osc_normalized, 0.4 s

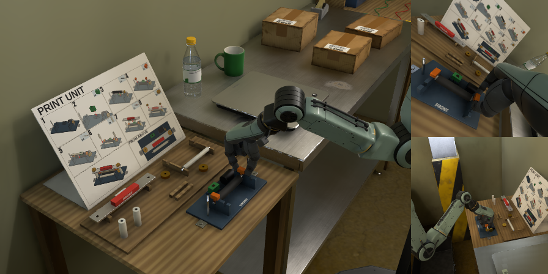R 510 -141 25, -3 0 -100, 63 -78 -2, 10, tips 19 35 149, 21 74 150, 9 54 75, -13 52 68. Base. Camera 815 840 813, -17 -81 -56, -98 22 -2

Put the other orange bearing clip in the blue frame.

[0.000, -0.001, 0.044, 0.000, 0.000, 0.000, 0.74, -0.001, -0.026, 0.001, -0.006, 0.033, 0.000, 0.000, 0.000, 0.000, 0.000, 0.000, 0.000, 0.000, 0.000, 0.000]
